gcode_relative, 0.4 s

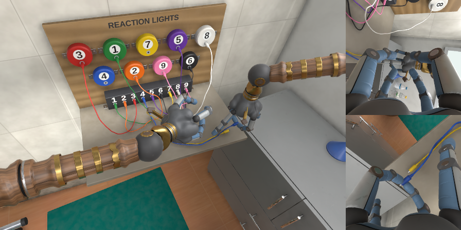R 612 -316 71, -1 2 -100, 99 11 0, 7, tips 0 -13 162, 124 0 174, 0 13 162, -123 0 174. L 609 -93 239, 51 -79 -34, 72 18 67, 55, tips 0 37 179, 37 0 179, 0 -37 179, -37 0 179. Base. Camera 169 184 821, 60 -24 -77, -33 -94 4

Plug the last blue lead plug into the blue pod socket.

T1 G91 G1 X42.7 Y56.3 Z50.9 A5.4 B1.3 C14.7 S0.0
T1 M100 (ring) 2.1 0.0 1.0
T2 G91 G1 X0.0 Y0.0 Z0.0 A0.0 B0.0 C0.0 S54.7
